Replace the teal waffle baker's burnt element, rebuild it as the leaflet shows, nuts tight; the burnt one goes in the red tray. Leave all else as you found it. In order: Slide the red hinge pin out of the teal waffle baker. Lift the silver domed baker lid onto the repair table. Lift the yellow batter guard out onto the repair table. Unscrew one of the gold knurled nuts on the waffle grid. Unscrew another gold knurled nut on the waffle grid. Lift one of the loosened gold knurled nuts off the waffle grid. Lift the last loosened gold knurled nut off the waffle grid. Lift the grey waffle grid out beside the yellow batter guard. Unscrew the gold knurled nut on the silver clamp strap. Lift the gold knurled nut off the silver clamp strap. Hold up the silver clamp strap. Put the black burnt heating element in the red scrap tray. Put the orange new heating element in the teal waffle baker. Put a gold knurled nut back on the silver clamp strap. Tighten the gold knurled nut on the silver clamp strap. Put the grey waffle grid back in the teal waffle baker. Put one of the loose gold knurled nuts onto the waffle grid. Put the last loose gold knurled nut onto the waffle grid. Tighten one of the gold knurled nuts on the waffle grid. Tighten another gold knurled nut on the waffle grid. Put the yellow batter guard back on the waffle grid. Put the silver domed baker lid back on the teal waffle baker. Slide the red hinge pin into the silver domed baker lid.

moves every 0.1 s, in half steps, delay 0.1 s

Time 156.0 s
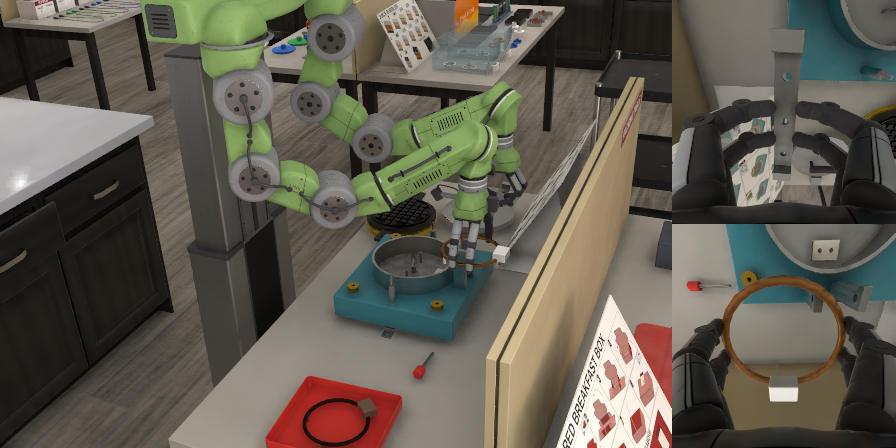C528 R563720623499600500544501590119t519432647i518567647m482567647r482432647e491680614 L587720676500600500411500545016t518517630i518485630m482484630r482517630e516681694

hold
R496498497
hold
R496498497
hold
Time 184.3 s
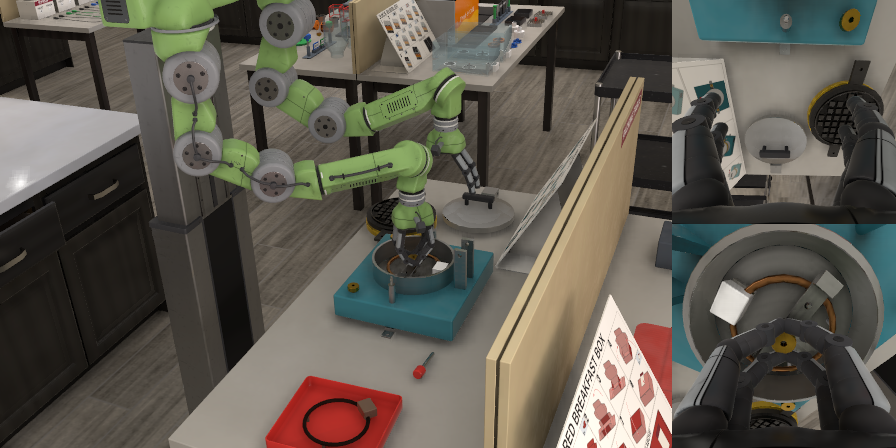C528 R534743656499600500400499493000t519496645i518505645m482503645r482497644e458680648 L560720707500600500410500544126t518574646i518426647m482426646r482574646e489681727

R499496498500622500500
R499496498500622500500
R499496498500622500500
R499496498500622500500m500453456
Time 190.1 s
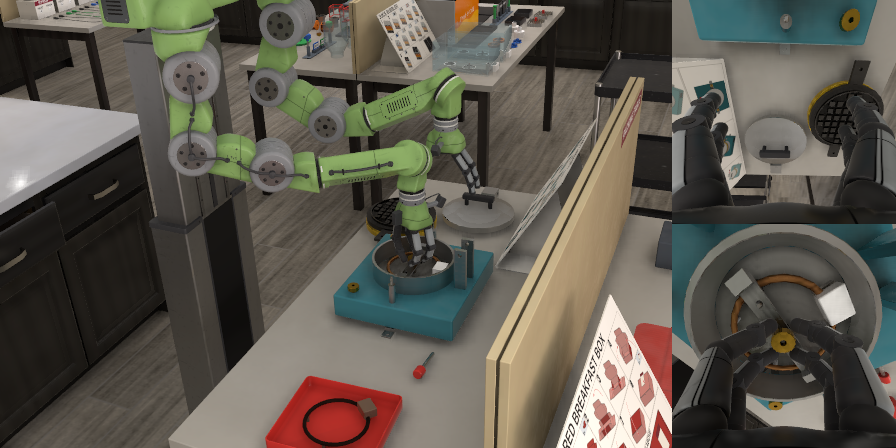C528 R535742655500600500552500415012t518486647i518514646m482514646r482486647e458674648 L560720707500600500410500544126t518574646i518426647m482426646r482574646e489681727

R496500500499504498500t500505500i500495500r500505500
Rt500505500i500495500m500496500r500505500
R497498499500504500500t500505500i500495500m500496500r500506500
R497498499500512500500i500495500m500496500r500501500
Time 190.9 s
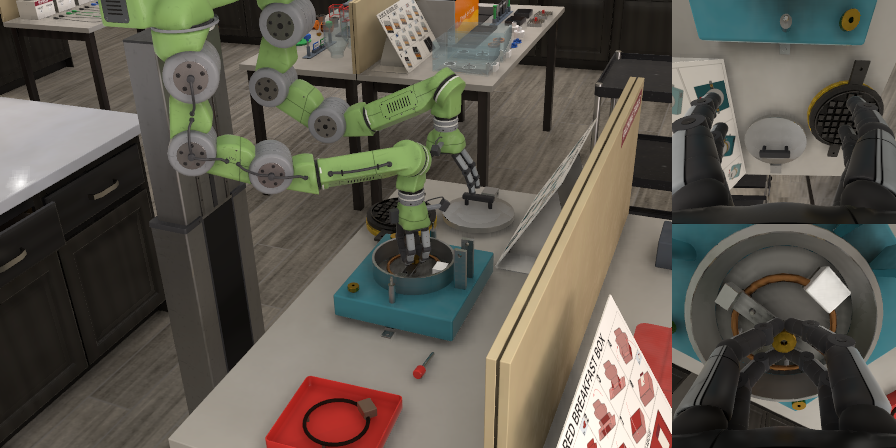C528 R535742656500600500527500404000t519493647i518508647m482507647r482492647e457675648 L560720707500600500410500544126t518574646i518426647m482426646r482574646e489681727

R497498499500624500500t499536472i500454458m500454457r500548456
R497496499499622498500m500455458
R497496499499622498500i500456460m500455459
R500496500500622500500
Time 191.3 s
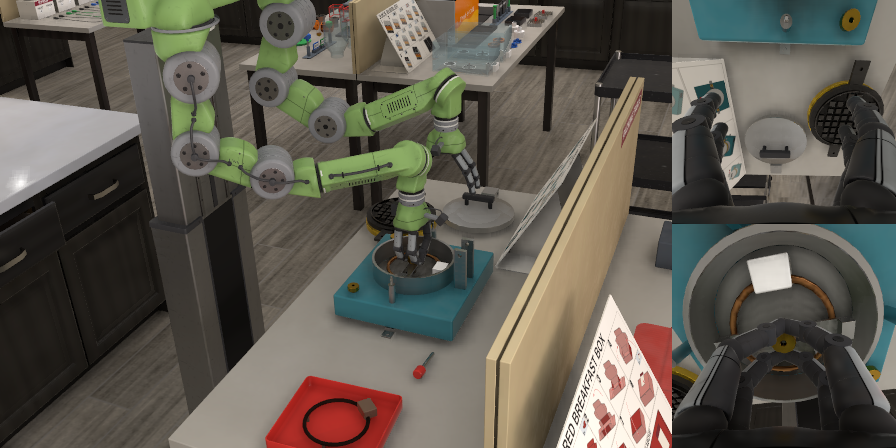C528 R534743655500600499434500424000t519498645i518503644m482505645r482496645e457679648 L560720707500600500410500544126t518574646i518426647m482426646r482574646e489681727

R499496498500624500500r500546457
R497496499500622500500
R497496499499622498500
R499496498500622500500
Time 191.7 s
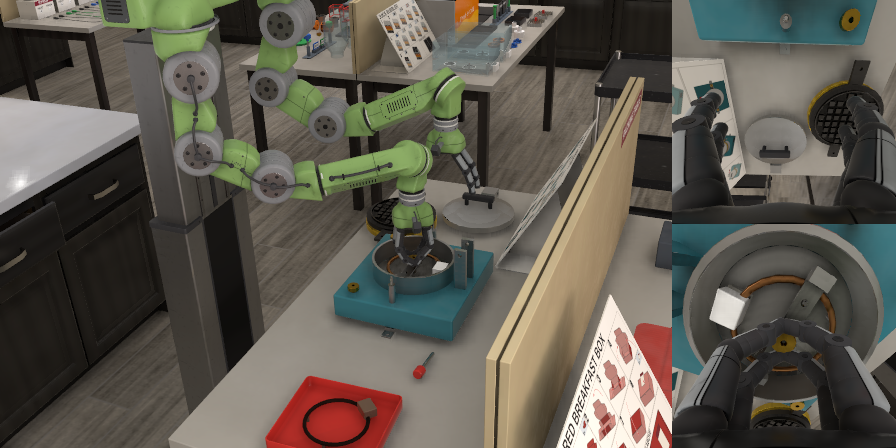C528 R534743656500600500400500503000t519498645i518503644m482504644r482497645e458681648 L560720707500600500410500544126t518574646i518426647m482426646r482574646e489681727

R499496498500622500500m500458461e504502500
R499496498500622500500
R497496499500622500500
R497496499500622500500
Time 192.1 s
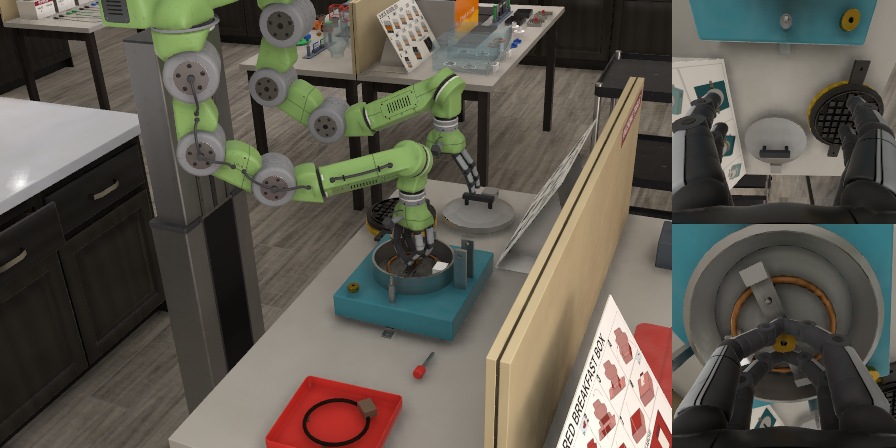C528 R535743656499600500440500580000t519497645i518504644m482503644r482497646e458683648 L560720707500600500410500544126t518574646i518426647m482426646r482574646e489681727

R499496498500624500500
R496496497500624500500
R496496497500622500500
R497498499500622500500
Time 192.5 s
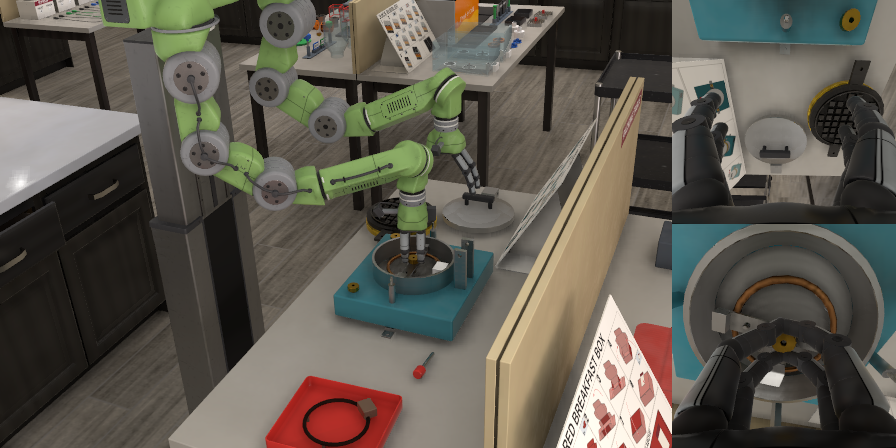C528 R535743656499600500524500597000t519497645i518503644m482503644r482497646e458686648 L560720707500600500410500544126t518574646i518426647m482426646r482574646e489681727

R497496499500622500500
R496496497500622500500
R496496497500622500500
R497496499500622500500r500546456
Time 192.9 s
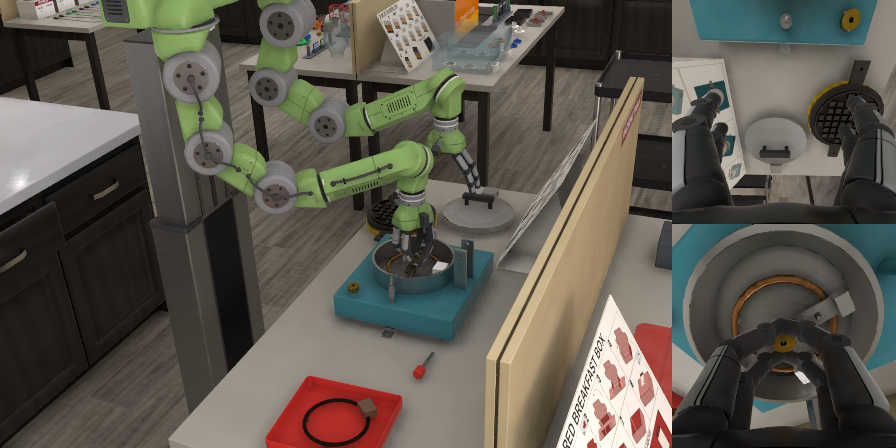C528 R535743656499600500590500543000t519497645i518502644m482503644r482497646e458688648 L560720707500600500410500544126t518574646i518426647m482426646r482574646e489681727

R497496499499622498500
R496496500499614498500
R496496500502574499500
R497496499502530499500
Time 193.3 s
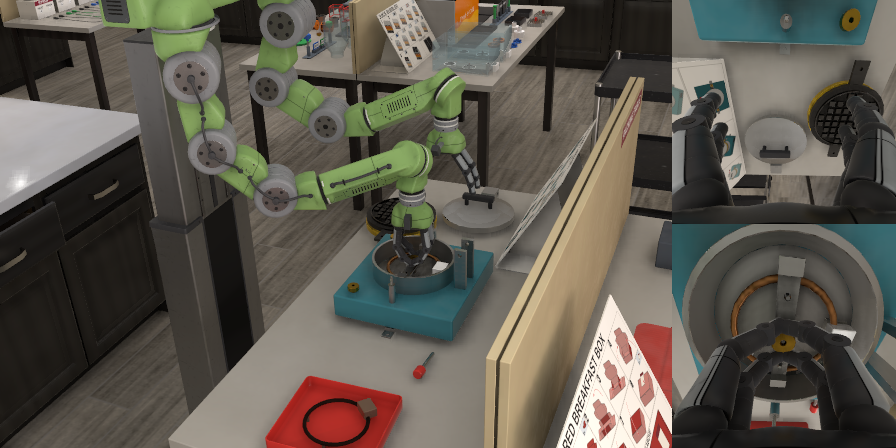C528 R535743655500600500591500459000t519496646i518503644m482503644r482497646e458690648 L560720707500600500410500544126t518574646i518426647m482426646r482574646e489681727

hold
Rt499532476i500461467m500460467r500544461
hold
Rm500461467
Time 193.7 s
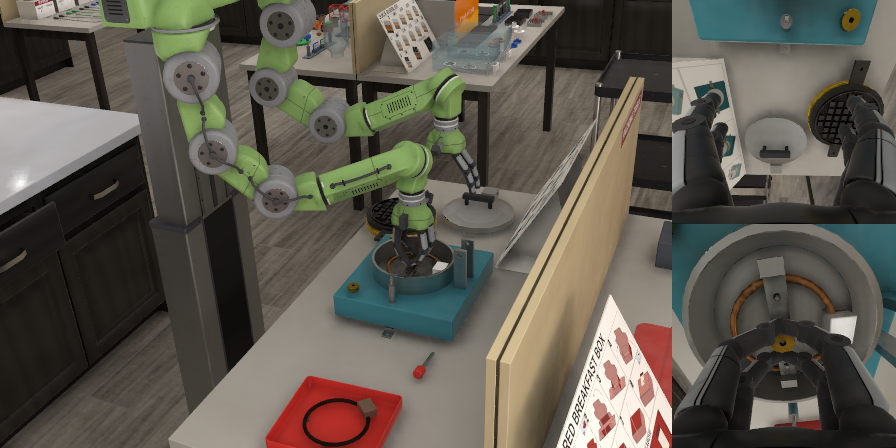C528 R535743655500600501585500447000t519496646i518502643m482502644r482497646e458690648 L560720707500600500410500544126t518574646i518426647m482426646r482574646e489681727

R496496500t499528480i500466474m500466474r500538469
R496494500t499527482i500468477m500468477r500536472
Rt499529480i500466475m500466474r500539469
Rt499532477i500462470m500463470r500542464
Rt499536473i500459464m500459464r500545458
Rt499537470i500457461m500458461r500546455
R496494500t499534474i500461467m500461467r500543461
R496492500500498500500t499519487i500477485m500477485r500526481
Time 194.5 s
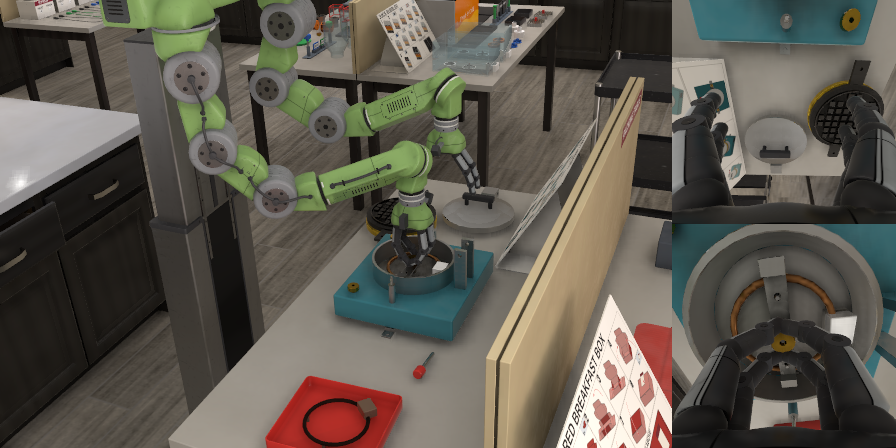C528 R535743655500600500585500447000t520495647i518502643m482502644r482496646e458690648 L560720707500600500410500544126t518574646i518426647m482426646r482574646e489681727

R496492500500496500500t499499498i500502500m500502500r500501497
R496492500500496500500t499492500i500512503m500512503r500490501
R496492500500470500500m500512503r500490501
R497494499499424498500t499491502i500512503m500511503r500489502
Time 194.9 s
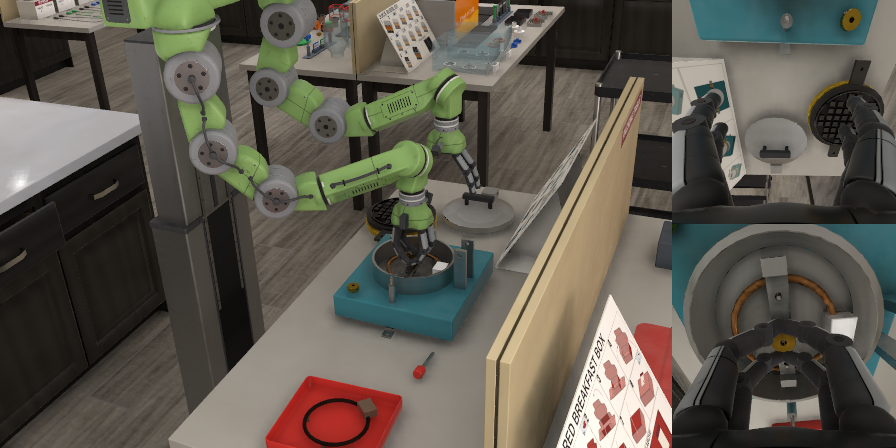C528 R535742656500600500586500449000t519494645i518505644m482504644r482496645e458690648 L560720707500600500410500544126t518574646i518426647m482426646r482574646e489681727

R497500499500392500500i500508502m500507502r500493501
R497500499500380500500t500499500i500502500m500502500r500498500
R499500498500378500500i500499500
R497500499500378500500t500501500m500499500r500501500e502484499
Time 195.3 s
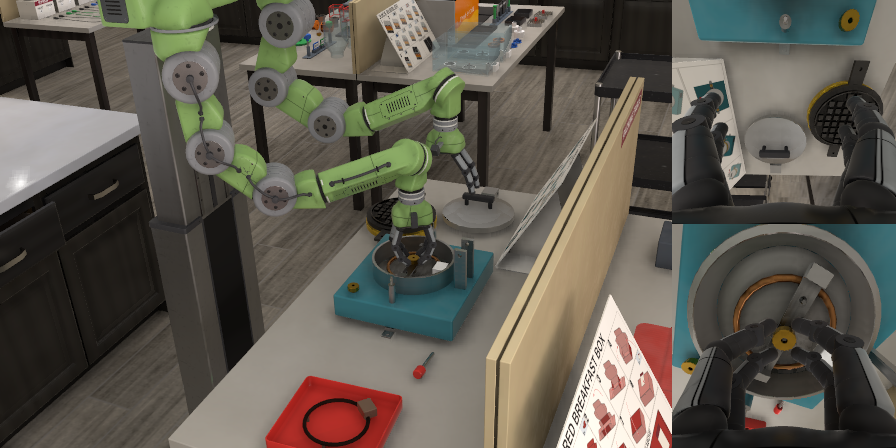C528 R534742655500600500599500515015t518485647i518516647m482515647r482485647e458689648 L560720707500600500410500544126t518574646i518426647m482426646r482574646e489681727

R497500499500378500500m500499500
R496498500500376500500
R497498499500376500500
R498498501500378500500
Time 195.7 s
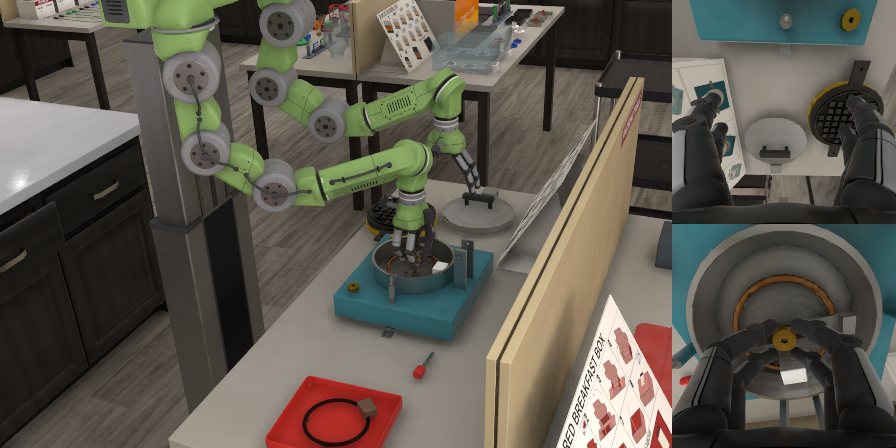C528 R534742655500600500551500586012t518486647i518514647m482514647r482486647e458686648 L560720707500600500410500544126t518574646i518426647m482426646r482574646e489681727

R498500501500378500500
R497500499500378500500
R497498499500378500500
R497498499500378500500
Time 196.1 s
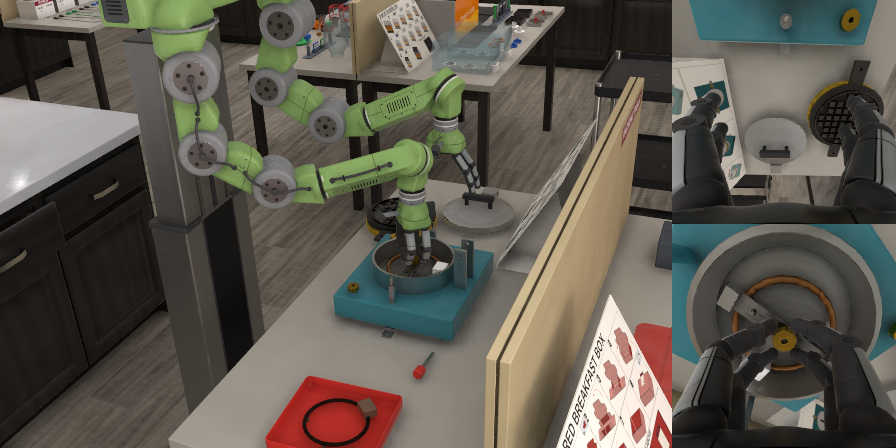C528 R535742655499600500465499594012t518486647i518514647m482514647r482486647e458684648 L560720707500600500410500544126t518574646i518426647m482426646r482574646e489681727

R497498499499378498500
R496498500499378498500
R496498502500378500500
R498500501500376500500
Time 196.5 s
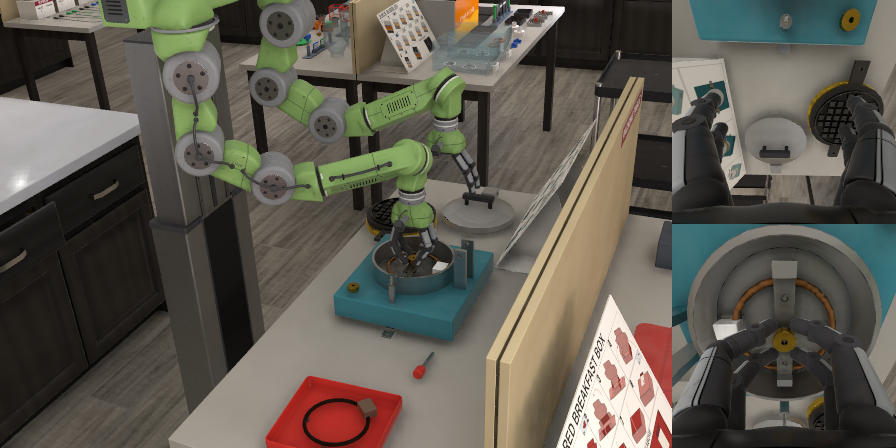C528 R534742655500600500405500532012t518486647i518514647m482514647r482486647e458682648 L560720707500600500410500544126t518574646i518426647m482426646r482574646e489681727

R497498499500376500500e500480500
R497498499500378500500
R497498499500378500500
R497500499500378500500
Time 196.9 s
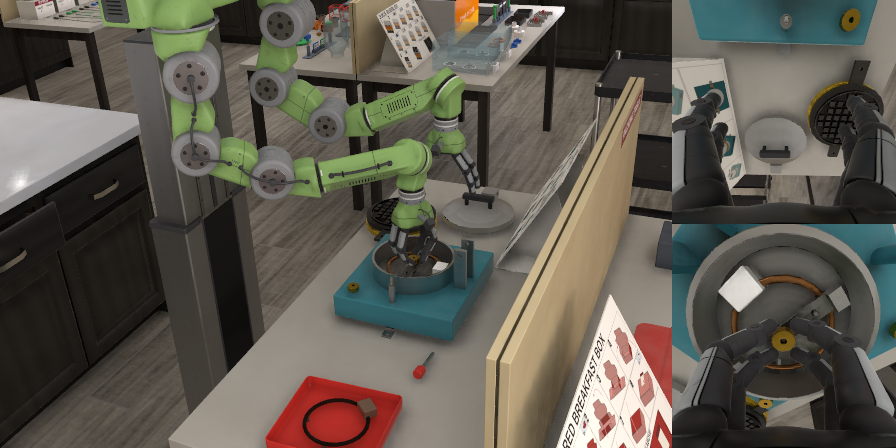C528 R534742656500600499416499446012t518486647i518514647m482514647r482486647e458678648 L560720707500600500410500544126t518574646i518426647m482426646r482574646e489681727

R497498499502378499500
R497498499502378499500
R497498499500378500500
R499498498499378498500
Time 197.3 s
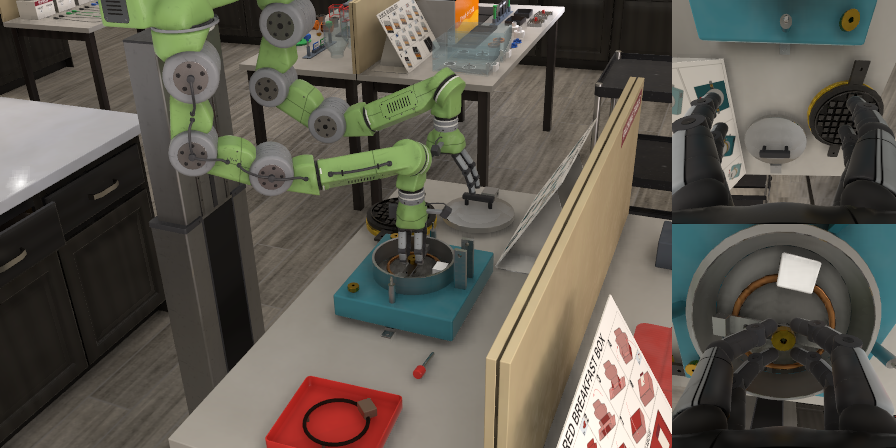C528 R534742655500600500489500401012t518486647i518514647m482514647r482486647e457676648 L560720707500600500410500544126t518574646i518426647m482426646r482574646e489681727

R498498501500404500500
R497500499500452500500
hold
hold
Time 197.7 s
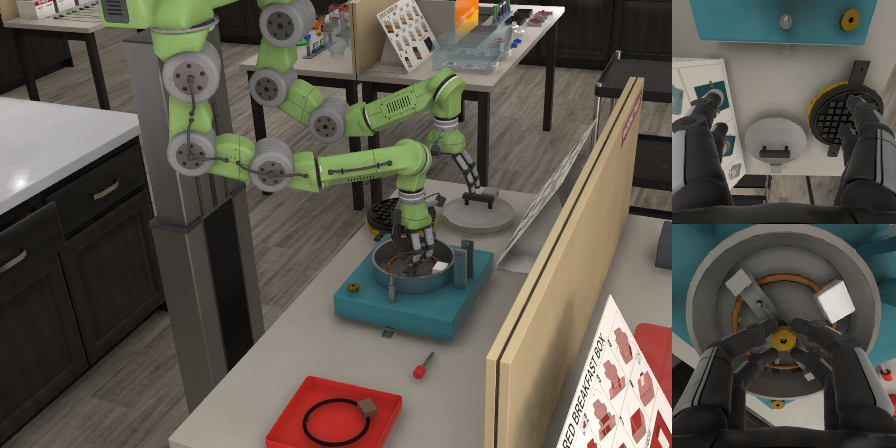C528 R535742655500600500552500414012t518486647i518514647m482514647r482486647e457674648 L560720707500600500410500544126t518574646i518426647m482426646r482574646e489681727

R497498499500500500500
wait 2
R496502502500502500500t500505500i500495500m500495500r500505500
R496506502
R498504501502504499500t500505500i500495500m500495500r500505500
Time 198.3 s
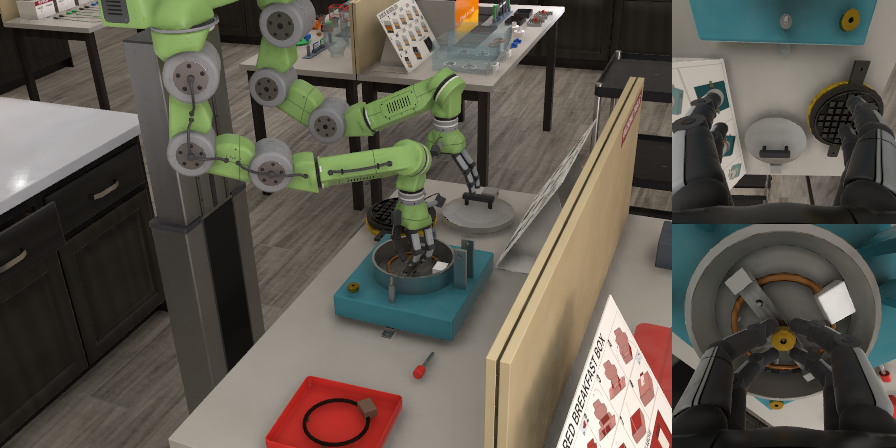C528 R534742655500600500551500414008t518488647i518512647m482512647r482487647e457674648 L560720707500600500410500544126t518574646i518426647m482426646r482574646e489681727

Rt500501500i500494500m500495500r500506500
R497498499500504500500i500499500m500495500r500505500
R497498499500512500500t500502499i500498499m500498499r500502499
R498500501500552500500t500517492i500478488m500478488r500522488
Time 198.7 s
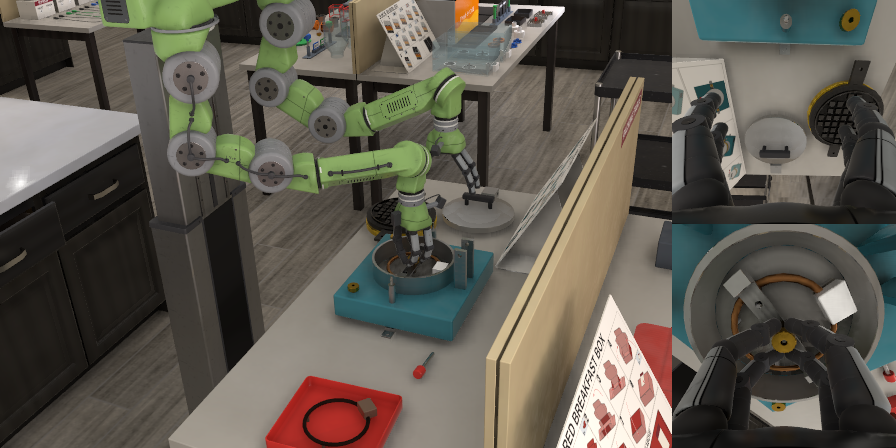C528 R534743656500600500549500413003t518490647i518509647m482508647r482492647e457674648 L560720707500600500410500544126t518574646i518426647m482426646r482574646e489681727

R497498499500594500500t500528484i500463475m500464475r500536475
R497498499500616500500t500529481i500461470m500461470r500539470
R497498499500622500500t500530479i500458466m500459466r500541466
R498496501500622500500t500532476i500456461m500456461r500544461
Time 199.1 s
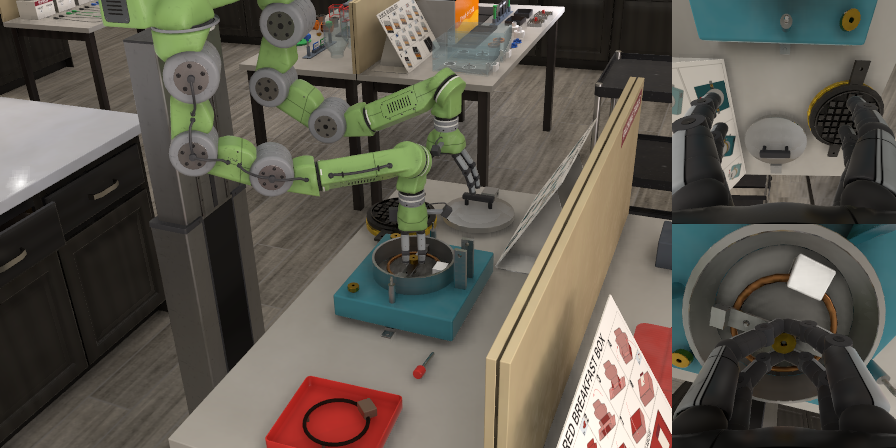C528 R534743655500600500484500401000t519496645i518505645m482503645r482497645e457676648 L560720707500600500410500544126t518574646i518426647m482426646r482574646e489681727

R498496501500622500500t499533474i500454458m500456460r500543460
R498496501499622498500
R498496501499622498500
R497496499500622500500m500456459
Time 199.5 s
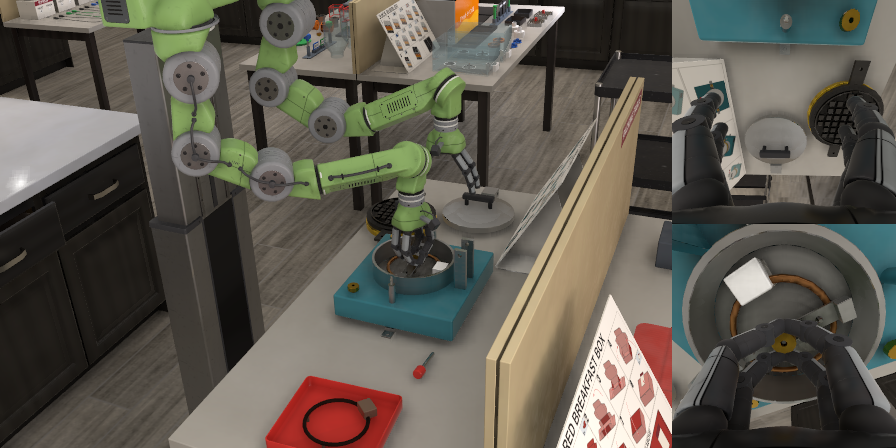C528 R534743656501600500413500450000t519496645i518505645m482504645r482497645e457679648 L560720707500600500410500544126t518574646i518426647m482426646r482574646e489681727

R497496499500622500500e506502499
R497496499500622500500
R497496499500622500500
R497496499500624500500
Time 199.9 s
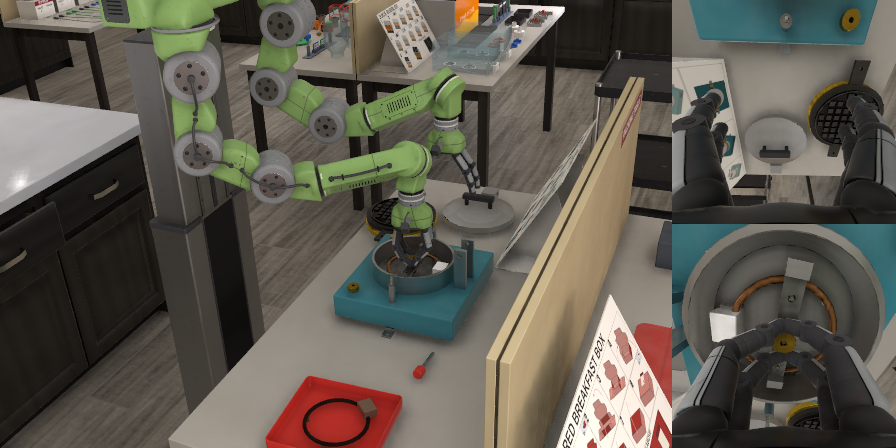C528 R534743656500600499407500536000t519496645i518505645m482504645r482497644e457681648 L560720707500600500410500544126t518574646i518426647m482426646r482574646e489681727

R497496499500622500500
R497496499500622500500
R497496499500622500500
R497496499500622500500
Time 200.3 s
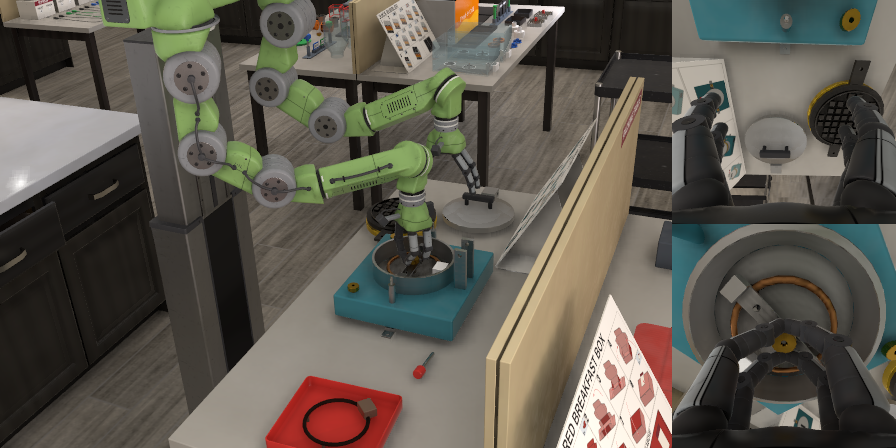C528 R535743656499600500469500595000t519496645i518505645m482504645r482498644e458684648 L560720707500600500410500544126t518574646i518426647m482426646r482574646e489681727

R497496499500622500500
R497496499500624500500
R497496499500622500500r500541462
R497496499499622498500
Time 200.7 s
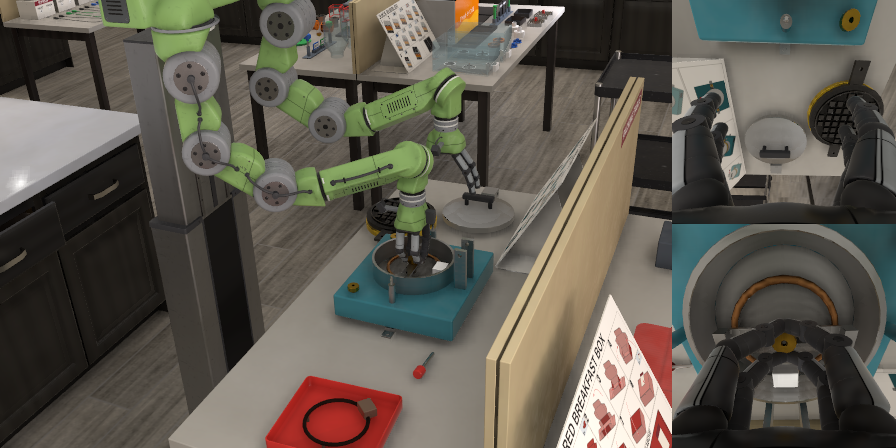C528 R535743656499600500555501584000t519496645i518505645m482504645r482499643e458686648 L560720707500600500410500544126t518574646i518426647m482426646r482574646e489681727

R497496499499622498500
R497496499500624500500
R497496499502622499500
R498496501502622499500
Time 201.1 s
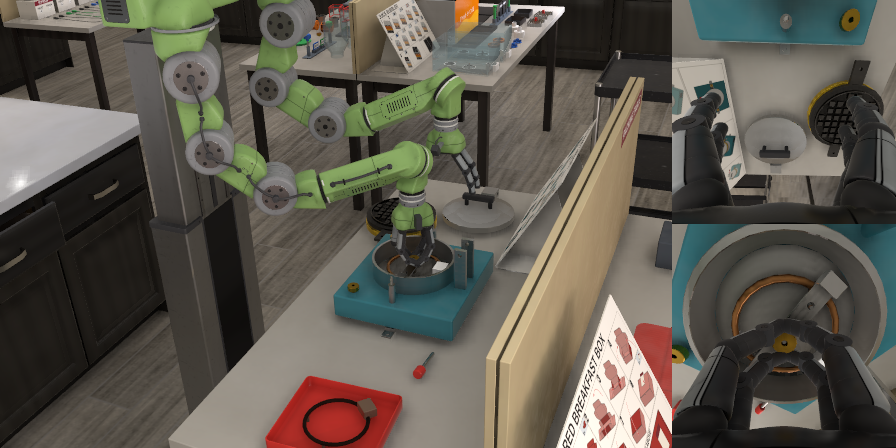C528 R534743656499600500599501511000t519496645i518505645m482505645r482499643e458688648 L560720707500600500410500544126t518574646i518426647m482426646r482574646e489681727

R498496501500614500500
R497496499500574500500
hold
Rt500531477i500456462m500456462r500539465
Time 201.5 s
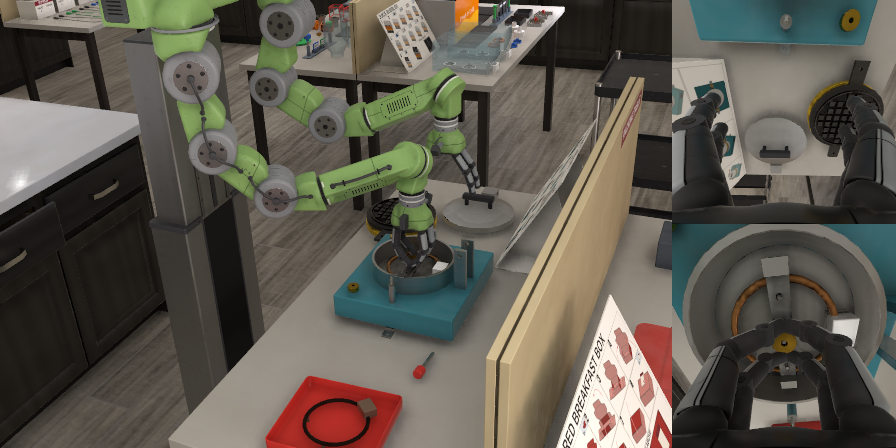C528 R534743656500600501585501448000t519496645i518505645m482505645r482499643e458690648 L560720707500600500410500544126t518574646i518426647m482426646r482574646e489681727

Rt500526483i500462471m500462471r500534474
Rt499523485i500465475m500466475r500530478
Rt499516490i500473483m500474483r500522486
R498494501500498500500t499502498i500492495m500493495r500503497
R498494501500496500500t499492502i500507501m500508501r500489503
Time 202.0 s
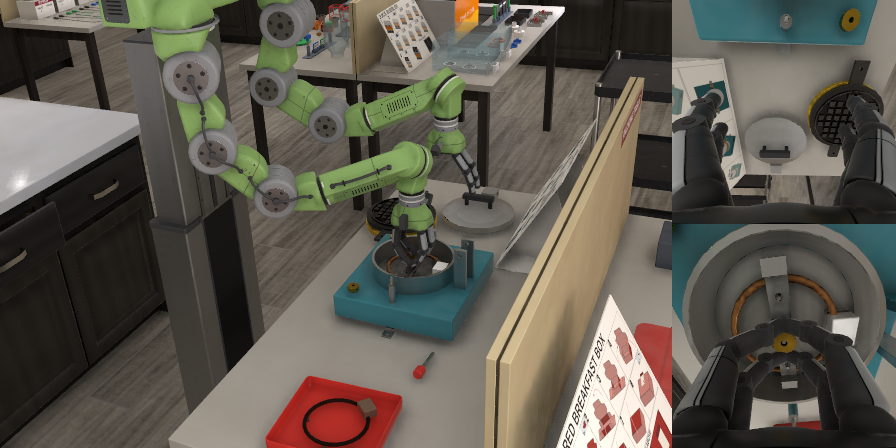C528 R535743656500600501585500448000t519495645i518505645m482505645r482498644e458690648 L560720707500600500410500544126t518574646i518426647m482426646r482574646e489681727

R498494501500488500500t500491502i500509501m500510501r500488503
R496494500499450498500m500511502r500488503
R496498500500408500500t500495501r500490502
R496500500500386500500t500499500m500502501r500495501
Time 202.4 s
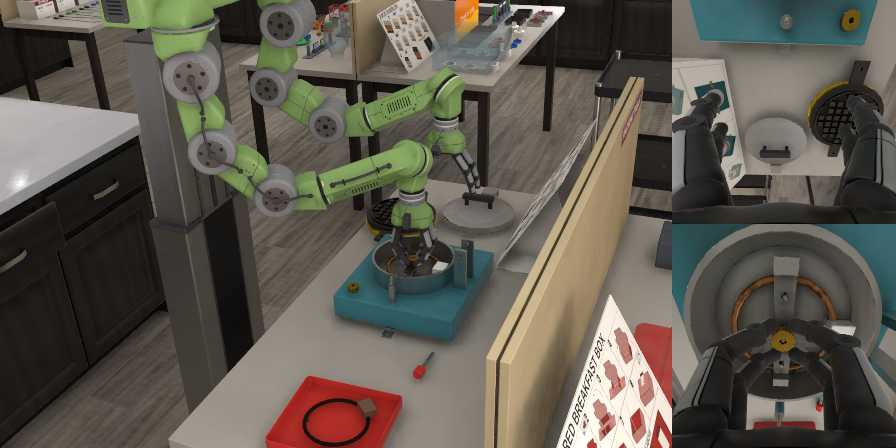C528 R535742655500600500593500462009t519487647i518512646m482512646r482489646e458689648 L560720707500600500410500544126t518574646i518426647m482426646r482574646e489681727

R498500501500380500500r500499500
R497502499500380500500r500502500e500484500
R497500499500380500500m500499500
R497498499500380500500
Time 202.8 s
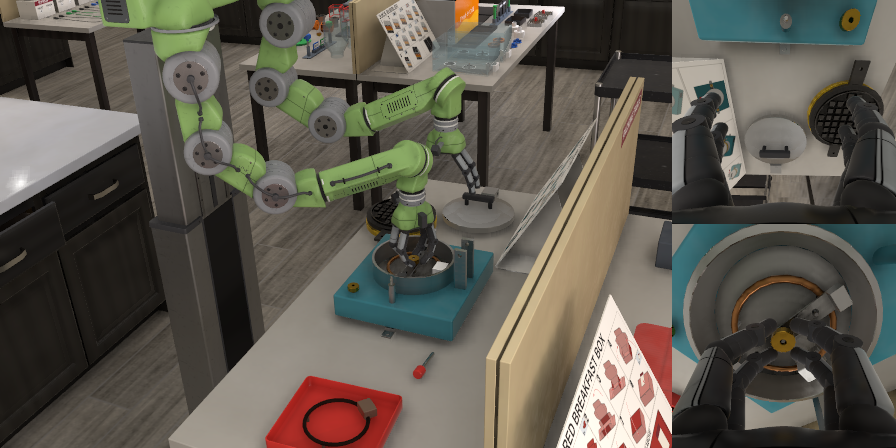C528 R535743656500600500584500554012t519486647i518514646m482515647r482485647e458687648 L560720707500600500410500544126t518574646i518426647m482426646r482574646e489681727

R497498499500380500500
R496500500500380500500
R498498501500380500500
R498498501500380500500
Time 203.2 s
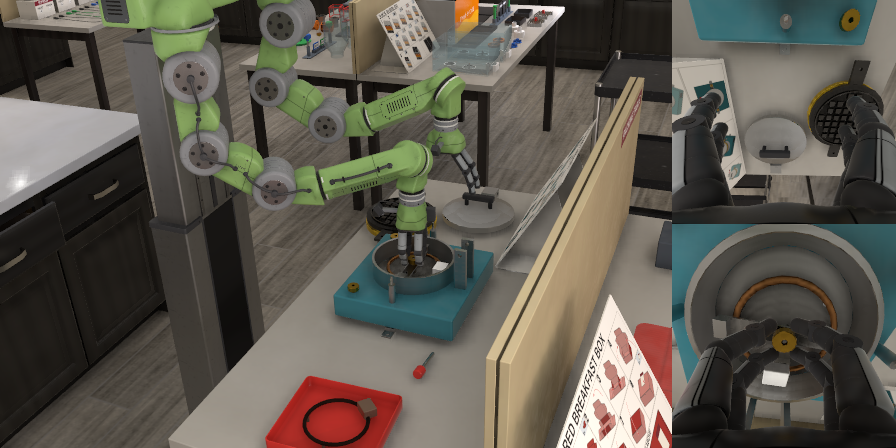C528 R534743656499600500513500599012t519486647i518514646m482514647r482486647e458685648 L560720707500600500410500544126t518574646i518426647m482426646r482574646e489681727

R497498499500380500500
R497500499499380498500
R497498499499380498500
R496498500500380500500
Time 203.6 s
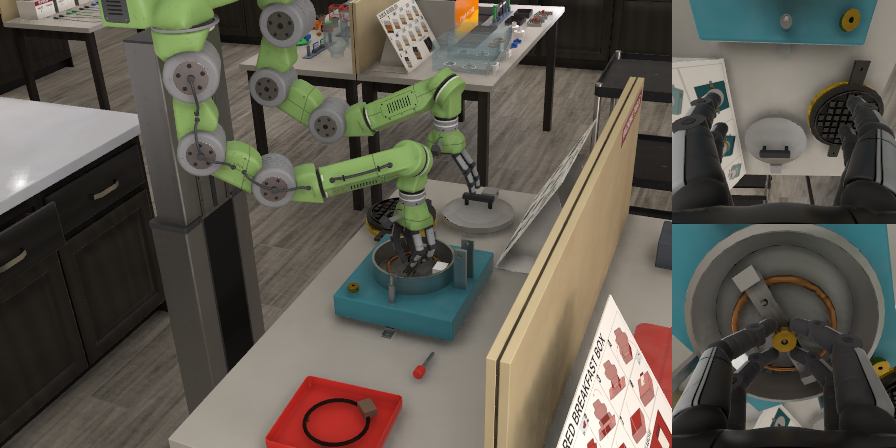C528 R535742656500600500432500574012t519486647i518514646m482514647r482486647e458683648 L560720707500600500410500544126t518574646i518426647m482426646r482574646e489681727

R497498499500380500500
R499498498500380500500
R497500499500380500500
R497500499500382500500
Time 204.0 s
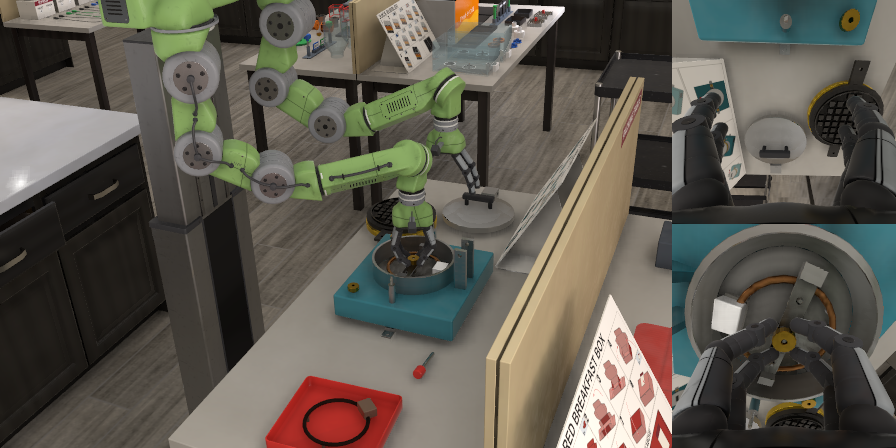C528 R535742655500600500400500496012t519486647i518514646m482514647r482486647e458681648 L560720707500600500410500544126t518574646i518426647m482426646r482574646e489681727

R498498501500380500500e500482500
R498498501500380500500
R496500500500380500500
R497498499502382499500
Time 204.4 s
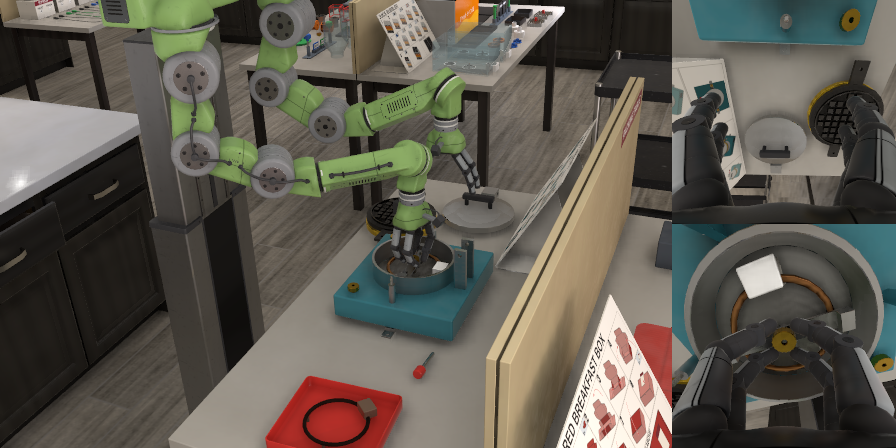C528 R534743656500600499439499421012t519486647i518514646m482514647r482486647e458678648 L560720707500600500410500544126t518574646i518426647m482426646r482574646e489681727

R497498499502390499500
R497498499500428500500
R497500499500472500500
hold
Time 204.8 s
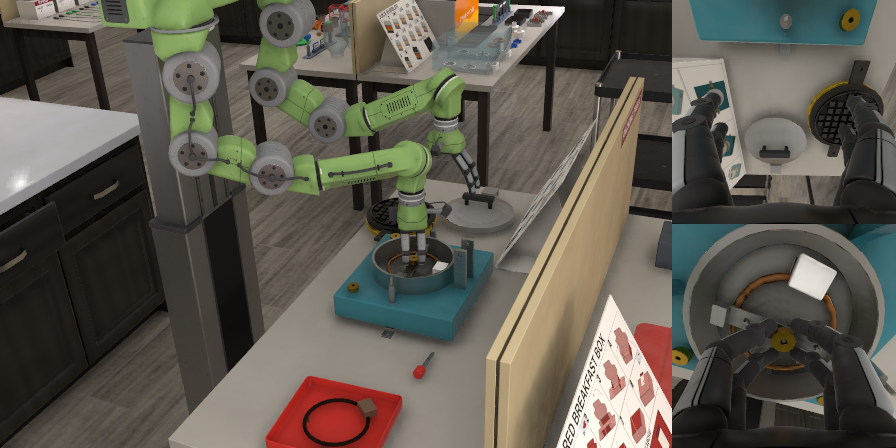C528 R534742656500600500499500400012t519486647i518514646m482514647r482486647e458676648 L560720707500600500410500544126t518574646i518426647m482426646r482574646e489681727

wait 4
R497500499
hold
hold
hold
R498500501t500505500i500495500m500494500r500506500
R498500501499502498500
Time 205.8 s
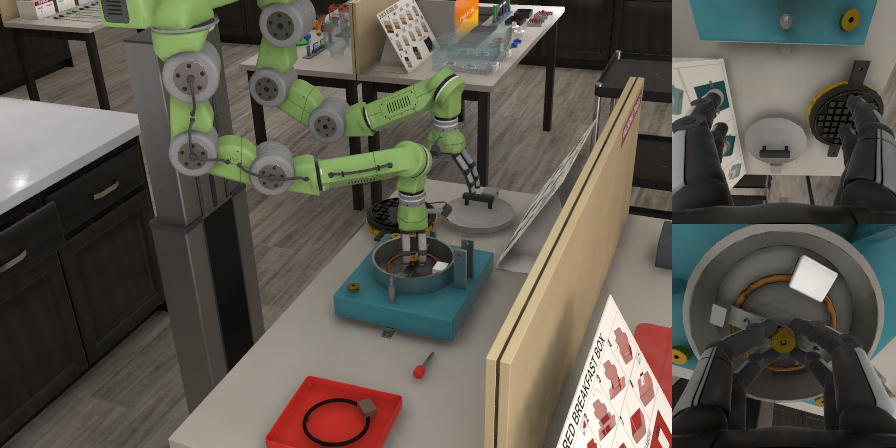C528 R535743655500600500499500400012t519486647i518514646m482514647r482486647e458676648 L560720707500600500410500544126t518574646i518426647m482426646r482574646e489681727

R497500499499504498500t500505500m500494500r500506500
R497498499500504500500t500505500i500495500m500494500r500506500
R497498499500504500500t500505500i500495500m500495499r500501499
R497498499500510500500t500503500i500499500m500498499r500503499
